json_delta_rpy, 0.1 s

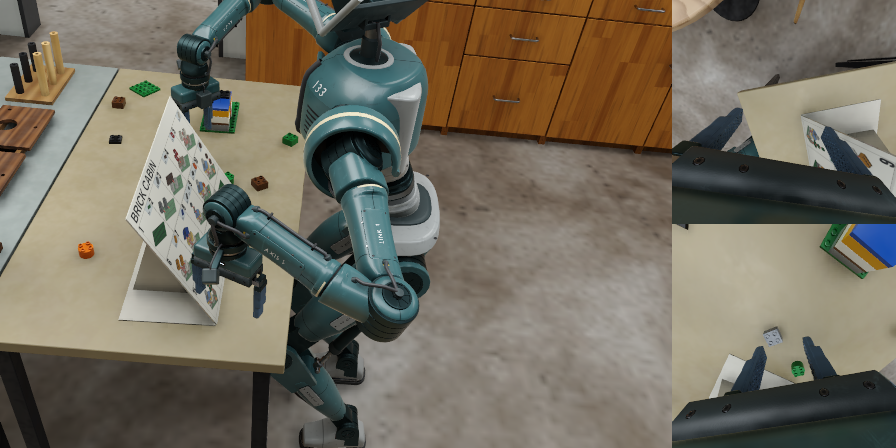R 417 -172 868, 0 1 -100, -70 -72 0, 52. L 249 419 899, -1 0 -100, 92 -40 -1, 110. Base. Camera 117 1258 1802, -4 -76 -64, -99 -3 10

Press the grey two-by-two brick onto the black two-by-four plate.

{"right": {"position": {"x": 0.8, "y": 7.0, "z": -16.7}, "rotation": {"roll": 0.0, "pitch": -0.1, "yaw": 2.6}}}
